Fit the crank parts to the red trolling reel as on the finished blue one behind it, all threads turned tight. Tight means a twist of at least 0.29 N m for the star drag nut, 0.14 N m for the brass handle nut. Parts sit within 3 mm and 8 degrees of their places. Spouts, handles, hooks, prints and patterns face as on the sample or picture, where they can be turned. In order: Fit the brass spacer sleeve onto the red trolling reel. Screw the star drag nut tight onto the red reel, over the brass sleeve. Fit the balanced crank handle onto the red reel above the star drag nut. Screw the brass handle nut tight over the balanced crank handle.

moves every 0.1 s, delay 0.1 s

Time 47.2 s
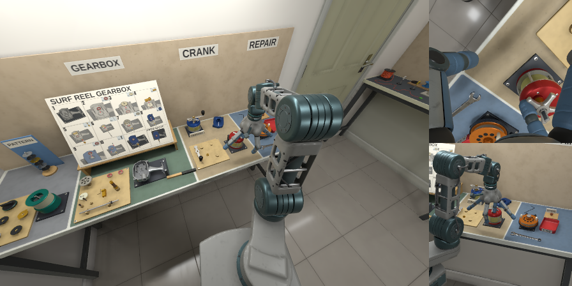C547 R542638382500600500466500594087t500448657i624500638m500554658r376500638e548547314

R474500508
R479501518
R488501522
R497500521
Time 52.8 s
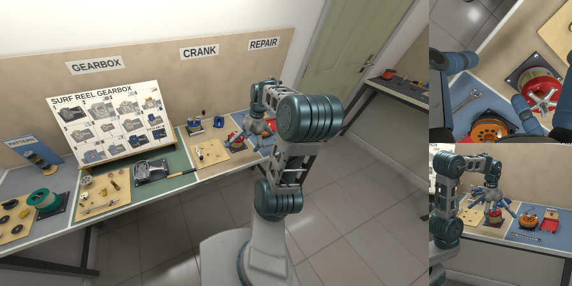C547 R545634383500600500466500594069t500448657i624500638m500536654r376500638e548547314

R500487500m500510501
R499493501m500505501
hold
hold
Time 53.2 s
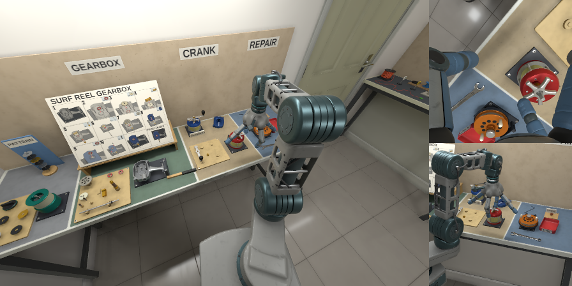C547 R545628383500600500466500594084t500448657i624500638m500551657r376500638e548547313

R499501500
hold
Rt500498501i498500502m500502501r501500501
Rt500488503i491500507m500512502r508500506
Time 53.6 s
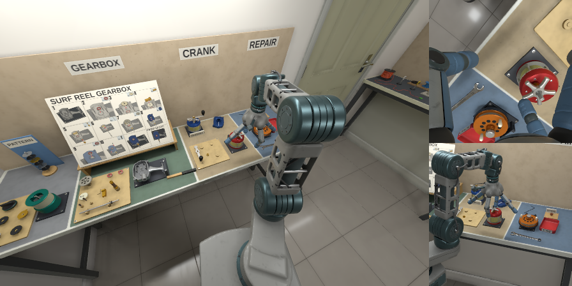C547 R545628383500600500466500594085t500448657i624500638m500552658r376500638e548547313

Rt500474503i481500514m500527503r519500514
Rt500466501i474500517m500532501r526500517
Rt500470497i477500513m500531497r523500513
hold
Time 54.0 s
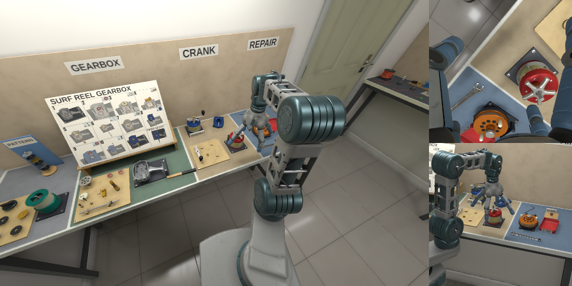C547 R545628383500600500466500594142t500418660i605500652m500579661r395500652e548547313

hold
Rm500504499
hold
R498497499500503500500t500512500i487500500m500488500r513500500
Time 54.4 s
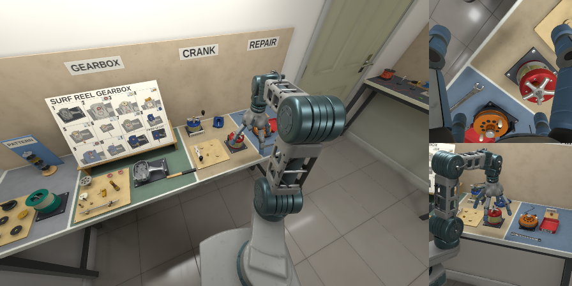C547 R545628383500600500466500594161t500407657i594500657m500593657r406500657e548547313

R493492499500509500500
R485491498500517500500t500512500i488500500m500489500r512500500
R476494496500523500500t500511500i489500500m500489500r512500500
R470499494500527500500t500512500i488500500m500489500r513500500
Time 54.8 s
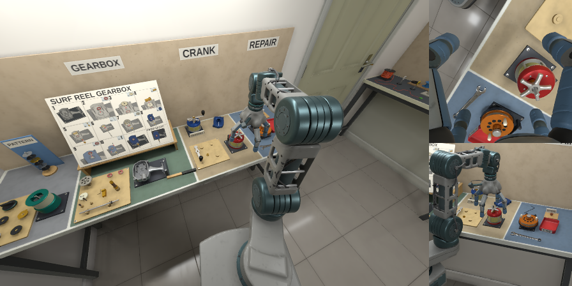C547 R541626382500600500483500599142t500420658i581500657m500581658r419500657e546547312

R468502494500528500500t500511500i488500500m500489500r512500500
R468504494500528500500t500511500i488500500m500489500r512500500
R468505495500528500500t500511500i488500500m500489500r512500500
R468506495500528500500t500511500i488500500m500489500r512500500
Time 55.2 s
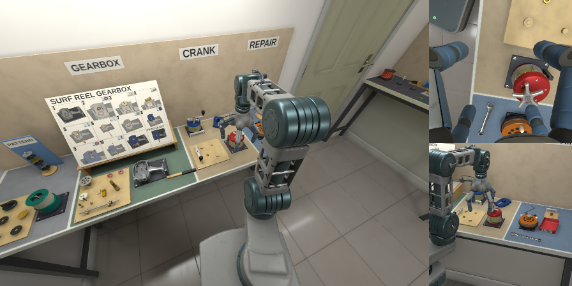C547 R527627380500600500524500597115t500434658i568500657m500568658r433500657e540547310

R469507494500528500500t500511500i488500500m500489500r512500500
R469508494500528500500t500512500i488500500m500489500r512500500
R470508494500528500500t500512500i488500500m500488500r512500500
R470509495500528501500t500512500i488500500m500488500r512500500
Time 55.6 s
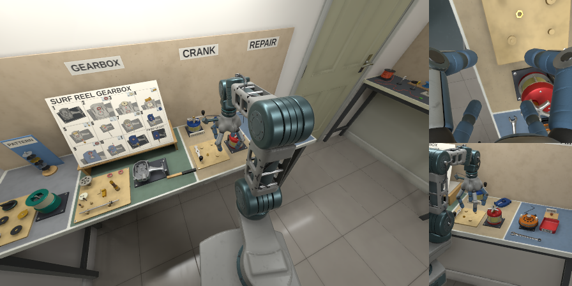C547 R514630378501600500561500579089t500448658i554500658m500556658r447500658e532547310

R470510495500528501500t500512500i488500500m500488500r512500500
R470510495500528500500t500506500i489500500m500487500r511500500
R469511494500528500500t500505500i495500500m500494500r505500500
R470512494501528500500i495500500m500494500r504500500
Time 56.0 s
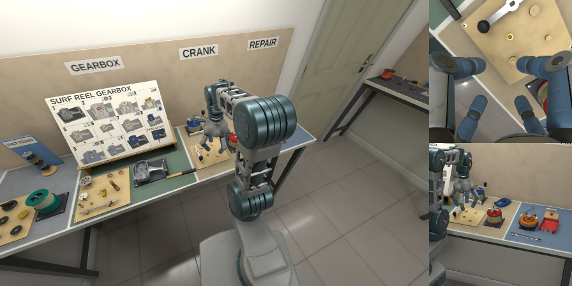C547 R501634376500600499588500548063t500460658i541500658m500542658r460500658e525547311

R471512495501528500500t500507498i493500498m500493498r507500498
R473513495500527500500t500501500i499500500m500498500r501500500
R476514496500525500500i499500500m500499500r501500500
R481513497500521500500i502500501r498500501
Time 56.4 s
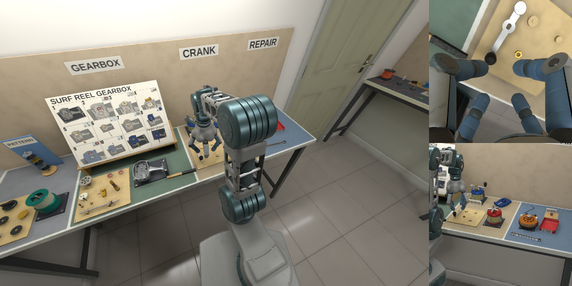C547 R489640373500600500600500509053t500464657i536500657m500536657r464500657e517547312

R488511498500516500500
R494508499501510501500
hold
hold
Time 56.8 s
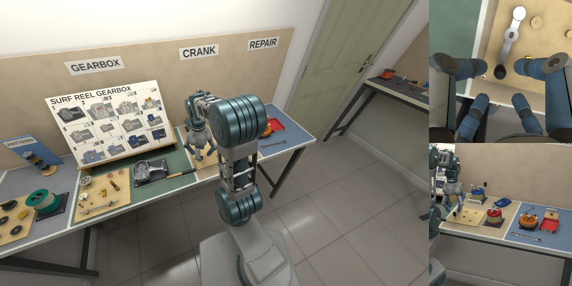C547 R484644373500600500599500489056t500463658i538500658m500537658r463500658e512548313

R500500500
hold
Rt500506500i494500500m500495500r505500500
R500503500
R500506500t500506500m500494500r505500500
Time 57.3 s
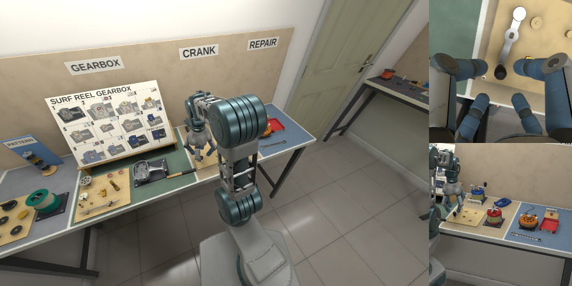C547 R484644373500600500599500489051t500465658i536500658m500535658r464500658e512548313

R500510500t500506500i494500500m500494500r505500500
R500512500i495500500m500495500r505500500
R500513500501500501500t500503499i496500499m500496499r504500499
R500513500t500509496i487500495m500487495r513500495
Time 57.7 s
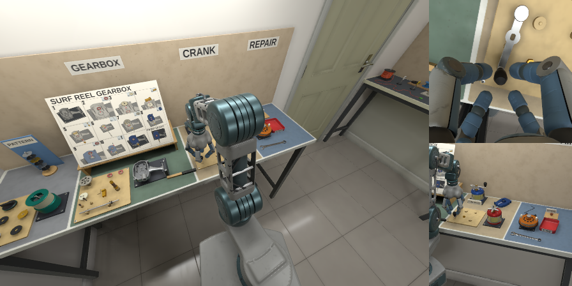C547 R484648373500600500599500489038t500472658i529500658m500529658r470500658e511548315

R500510500t500500499i499500500m500499500r502500500
R500507500t500498501
hold
hold
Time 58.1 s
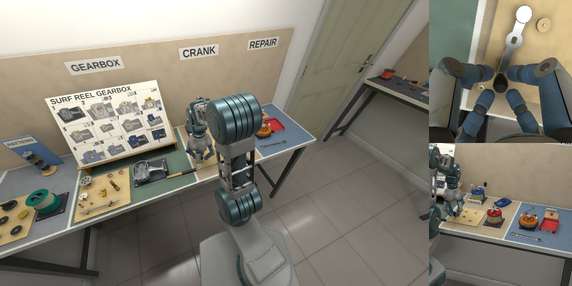C547 R484652373499600501599501489033t500473657i526500657m500526657r474500657e511549316

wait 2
Rt500505500i495500500m500495500r505500500
hold
Rt500505500i495500500m500495500
Rt500505500i495500500m500495500r505500500
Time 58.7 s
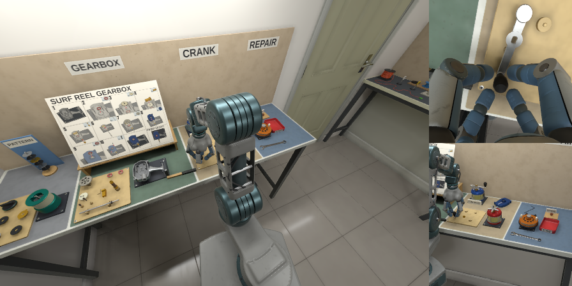C547 R484652373499600501599501489030t500476658i524500657m500524657r476500657e511549316

Rt500505500i495500500m500495500r505500500
Rt500505500i495500500m500495500r505500500
Rt500505500i495500500m500495500r505500500
Rt500504498i494500497m500494497r506500497
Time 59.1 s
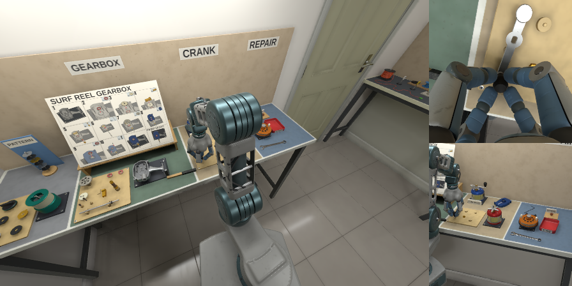C547 R484652373499600501599501489020t500481658i519500658m500519658r481500658e511549316

Rt500513493i480500489m500480489r519500489
Rt500521487i469500479m500468479r531500479
Rt500523485i466500476m500466476r534500476
Rt500522486
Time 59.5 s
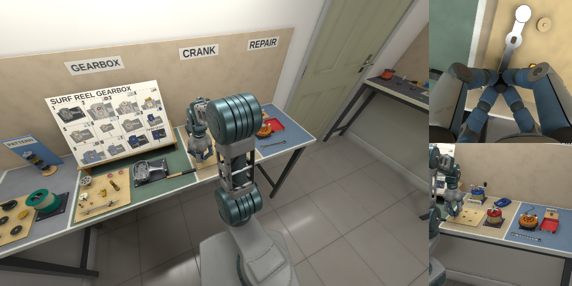C547 R484652373499600501599501489015t500483657i517500657m500517657r483500657e511549316

hold
R500499500
R500496500
R500491500
R500491500
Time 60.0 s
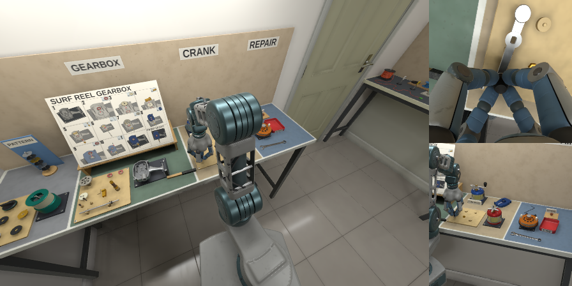C547 R484652373499600501599501489014t500484656i517500657m500517657r483500656e511549316

hold
hold
hold
R509489505500493500500
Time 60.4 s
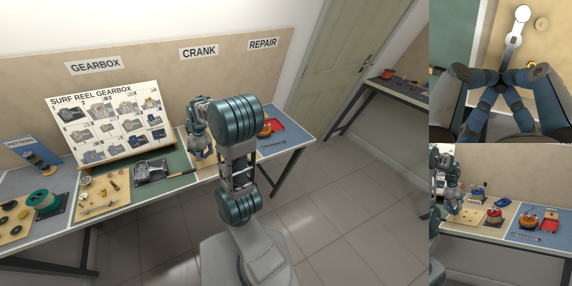C547 R484650373499600501599501489014t500484656i517500657m500517657r483500656e511549315

R518479510500485500500e518498498
R530474516500477500500
R539474520500471500500
R543475522500468500500
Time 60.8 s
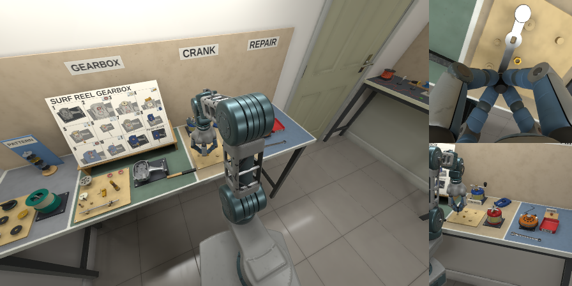C547 R491642376499600501600501509014t500484656i517500657m500517657r483500656e517548315

R545476523500468499500
R545478524500468499500
R545479524500468499500
R545480524500468499500
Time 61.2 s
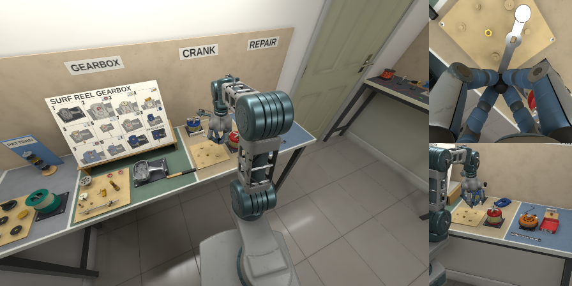C547 R510632386499600501585500553014t500484656i517500657m500517657r483500656e528548318

R546481524500468499500
R547484524500468500500
R547486524500468500500
R544490523500471499500
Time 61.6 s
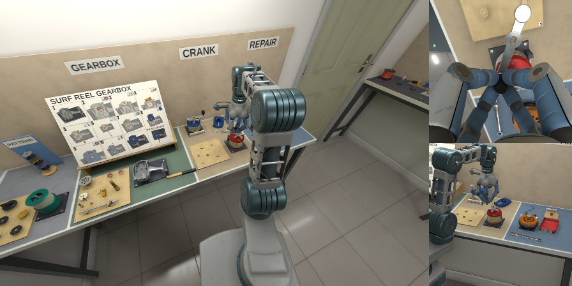C547 R529624396499600500552500585014t500484656i517500657m500517657r483500656e537549325

R538496521500474499500
R527505515500479499500
R517511509500485499500
R507508504500492500500
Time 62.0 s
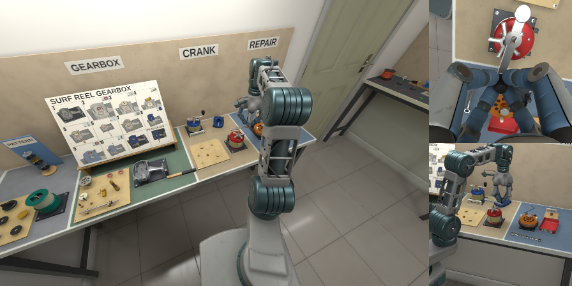C547 R545622404500600500516500599014t500484656i517500657m500517657r483500656e545553332

hold
hold
hold
hold
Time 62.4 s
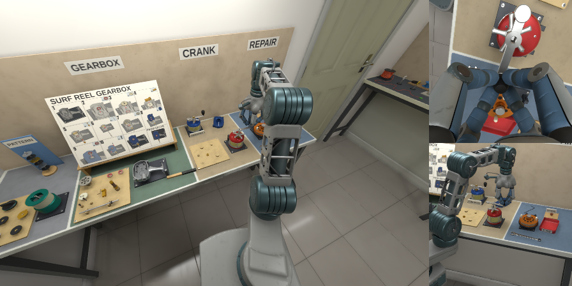C547 R547624406500600500509500600014t500484656i517500657m500517657r483500656e546553334

R499501499502500498500
R499501499504501497500
R498500498504501496500
R499500498504500497500t500521487
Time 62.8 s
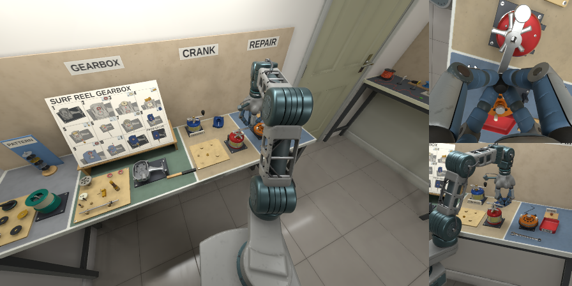C547 R547625405502600502510498599014t500484656i517500657m500517657r483500656e545552332

R499500499503500498500
R500500499
R500502500
R500505500
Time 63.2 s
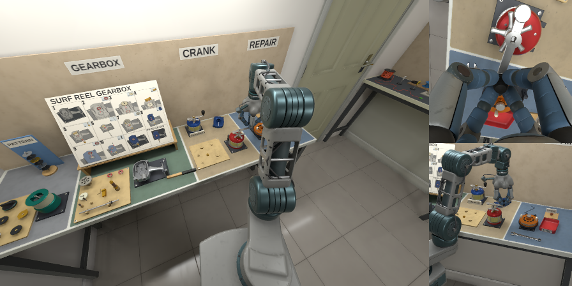C547 R547625405505600506510493599014t500484656i517500657m500517657r484500656e543551329

R500507500
R500509500
R500508500
R500505500
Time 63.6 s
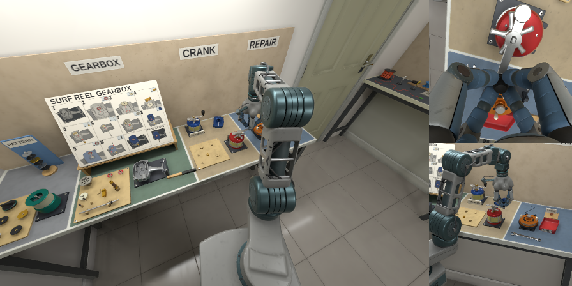C547 R547627405505600506510493599014t500484656i517500657m500517657r484500656e543551330

hold
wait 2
Rt500514492i479500488m500477486r521500488
Rt500495502i503500502m500493497r496500503
Rt500466509i558500507m500530508r441500507
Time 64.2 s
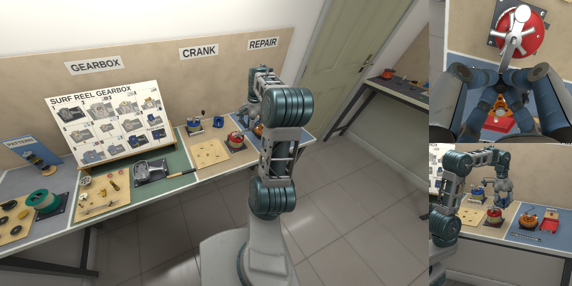C547 R547629405505600506510493599015t500483656i517500657m500517657r483500657e544551330

Rt500432504i594500491m500558506r406500491
Rt500435499i596500480m500567503r405500480
Rt500458494m500554495r438500475
Rt500481494m500532492
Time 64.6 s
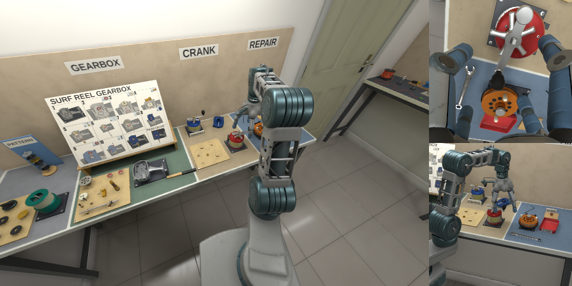C547 R547629405505600506510493599117t500425663i594500658m500562665r406500658e544551330

Ri511500491m500516495r488500490
Ri506500495
R498499499499498500500t500511499m500491499
R494496497499496500500
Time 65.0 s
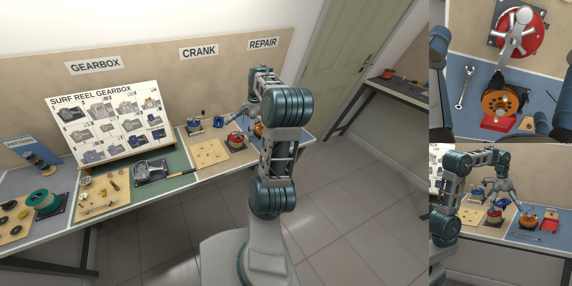C547 R547629405505600506510493599161t500407658i622500640m500593658r377500640e544551330

R488494495499493500500t500511499m500490499
R481494493499490500500t500511500m500490499
R478495492499488500500t500513500m500489499
R476497491499488500500t500513500m500488500
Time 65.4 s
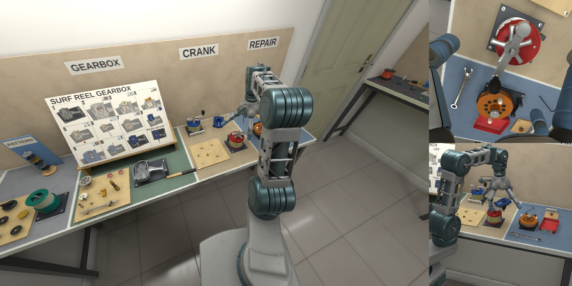C547 R542627403504600505500495600141t500421657i624500638m500581658r376500638e542551328

R477498490499488500500t500512500m500488500
R477500490499488500500t500512500m500487500
R476501490499488500500t500512500m500488500
R476501491499488500500t500512500m500488500
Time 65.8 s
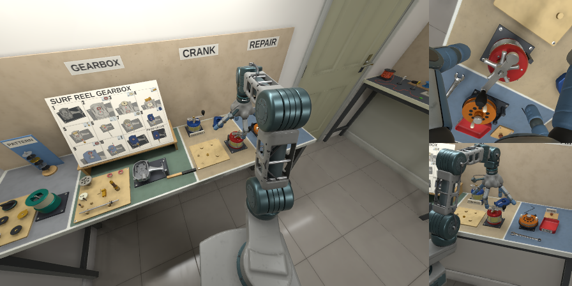C547 R532626399504600505482496598111t500437657i624500638m500567657r376500638e539550325

R477502491499488500500t500512500m500488500
R477503491499488500500t500512500m500488500
R477504491499488500500t500512500m500488500
R477505491499488500500t500512500m500488500
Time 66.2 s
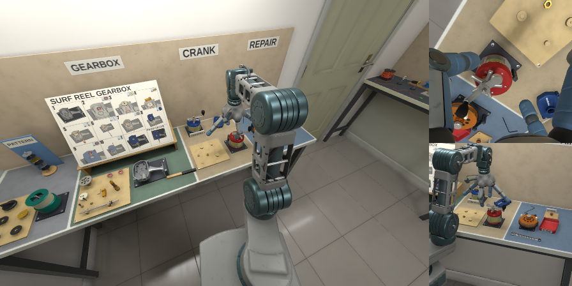C547 R522627395503600504465497594082t500452657i624500638m500553657r376500638e536549323

R478506491499488500500t500512500m500488500
R478507491499488500500t500512500m500488500
R478508491499488500500t500512500m500488500
R478509491499488500500t500512500m500488500
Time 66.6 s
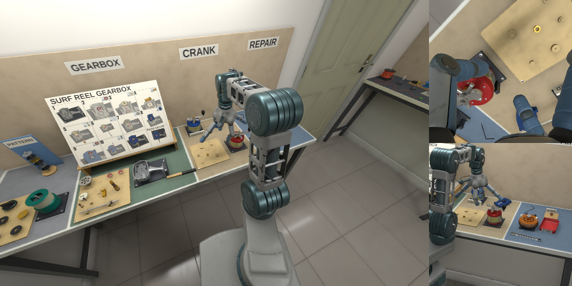C547 R513629391503600504449498586053t500467658i624500638m500539658r376500638e533549322

R479510491499488501500t500512500m500488500
R480512492499488501500t500505500m500488500
R481513492499488500500t500503500
R481515493499488500500t500507497i499500501m500490496r502500502
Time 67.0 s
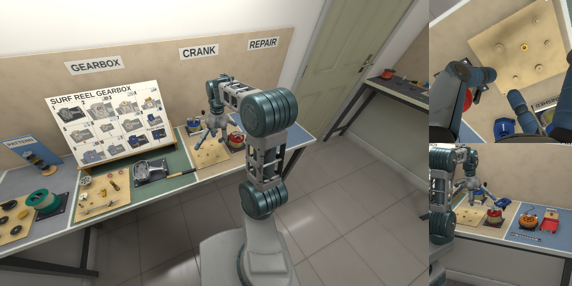C547 R504634388502600503435499576026t500480658i624500638m500525658r376500638e530549322

R483517493499488501500t500502500i500500499m500495500r500500499
R485519494499488501500t500506497i499500501m500490496r501500501
R487520495499488500500t500512493i496500504m500480489r504500504
R489522495499488500500t500502499i500500501m500497499r499500500
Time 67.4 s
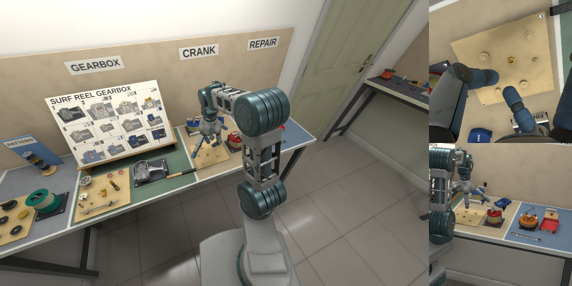C547 R496641385501600501422500563014t500484656i624500638m500517656r377500639e527550324

R492522497500488501500t500505498i496500503m500493496r504500503
R496520498500489501500t500493504i502500498m500508505r498500498
R498517499500491501500t500493504m500509505r498500498
R498514499499494501500
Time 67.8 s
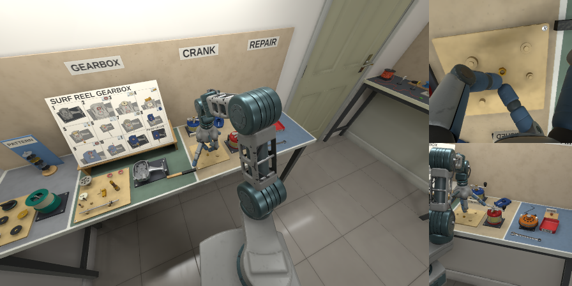C547 R493650383501600501412500548000t500490654i621500641m500508652r379500641e524552327

R499508499500496500500r498500498
R501503500500498500500i501500499
hold
hold
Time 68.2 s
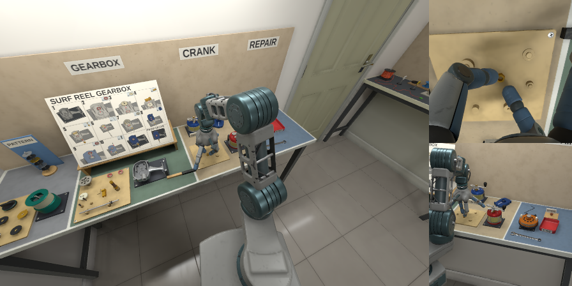C547 R492654383500600500409500542016t500483658i623500639m500517657r376500638e523553329

R500500500
R499501500
R499504500
R499506500
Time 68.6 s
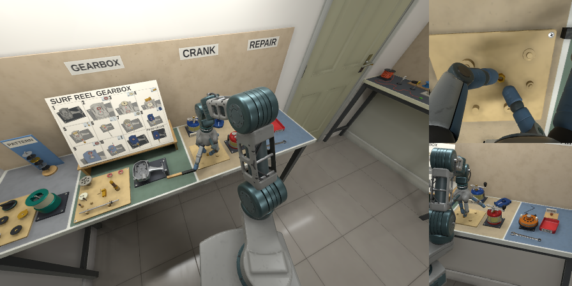C547 R492654383500600500409500542016t500483658i624500638m500517657r376500638e523553329

R500505500
R500503500
hold
hold
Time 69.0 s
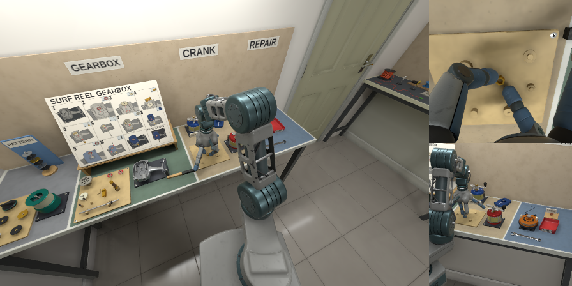C547 R492656383500600500409500542016t500483658i624500638m500517657r376500638e523553330

hold
Rt500506500m500496500
hold
Rt500506500m500495500
Rt500506499m500495500
Rt500506500m500495500
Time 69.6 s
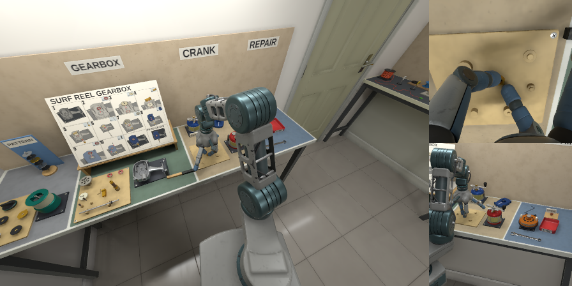C547 R492656383500600500409500542007t500488658i624500638m500514657r376500638e523553330

Rt500505500m500495500
Rm500495500
Rt500503498m500496498
Rt500510495i496500504m500487493r503500503
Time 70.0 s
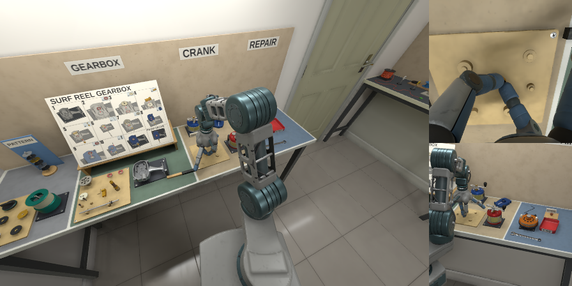C547 R492656383500600500409500542000t500493658i624500638m500510658r376500638e523553330

Rt500515491i493500506m500479487r506500505
Rt500516490m500477485r507500506
Ri493500505r507500505
R500499500i493500505r507500505
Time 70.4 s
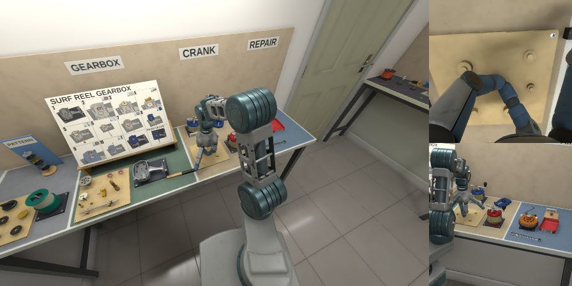C547 R492656383500600500409500542000t500495657i619500643m500509658r381500642e523553330

Ri493500505r507500505
R500497500i493500505r507500505
R500495500i493500505r507500505
R500493500i493500504r507500504
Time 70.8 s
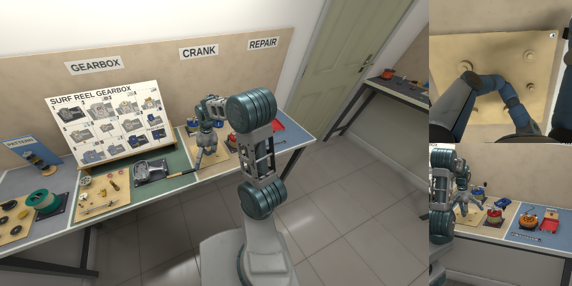C547 R492656383500600500409500542000t500495657i611500648m500509658r389500648e523553330

R500491500i493500504r507500504
R500492500i493500504r508500504
Ri493500503
R500499500i495500503r506500503
